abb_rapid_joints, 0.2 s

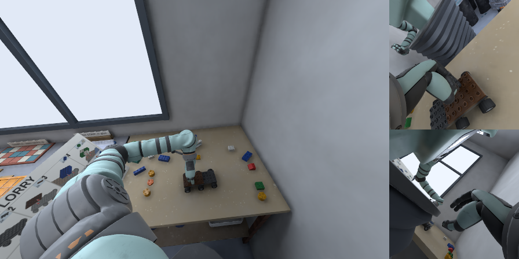R joints -33 33 -11 136 136 -58 -81, 197 -103 156, 29 82 -50, 17 47 87, 35, tips 13 16 104, 18 63 106, 4 64 105. L joints 22 63 -30 103 135 -113 -64, 319 304 49, 0 0 -100, 66 75 0, 0, tips 18 -37 68, 15 -38 104, 5 -36 62. Torso joints 282. Base. Head 40 35. Camera 101 55 622, 58 53 -62, 64 -77 -5
T_ROB_R: MoveAbsJ [-32.8,32.9,-11.1,135.9,136.2,-58.0,-80.6], vmax, fine, tool0;
T_ROB_R: g_MoveTo 35.0;
T_ROB_R: Set_thumb [12.6,15.7,104.4];
T_ROB_R: Set_index [17.7,62.9,105.6];
T_ROB_R: Set_middle [3.7,63.6,105.1];
T_ROB_L: MoveAbsJ [21.7,62.6,-29.7,102.7,135.5,-112.7,-64.3], vmax, fine, tool0;
T_ROB_L: g_MoveTo 0.0;
T_ROB_L: Set_thumb [17.8,-36.7,67.6];
T_ROB_L: Set_index [14.9,-37.5,103.6];
T_ROB_L: Set_middle [5.1,-36.2,62.3];
Set_torso [281.8];
Set_base [0.0,0.0,0.0];
Set_head [40.0,35.0];

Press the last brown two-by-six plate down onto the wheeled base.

T_ROB_R: MoveAbsJ [-32.9,32.9,-11.0,136.0,136.2,-58.0,-80.6], vmax, fine, tool0;
T_ROB_R: g_MoveTo 34.9;
T_ROB_R: Set_thumb [12.7,15.4,104.5];
T_ROB_R: Set_index [17.6,63.1,105.6];
T_ROB_L: MoveAbsJ [22.0,63.4,-29.6,103.6,136.3,-112.6,-63.9], vmax, fine, tool0;
T_ROB_L: Set_thumb [17.9,-36.8,67.2];
T_ROB_L: Set_index [12.9,-46.4,106.5];
T_ROB_L: Set_middle [5.1,-36.2,62.2];
Set_base [0.0,0.1,0.0];
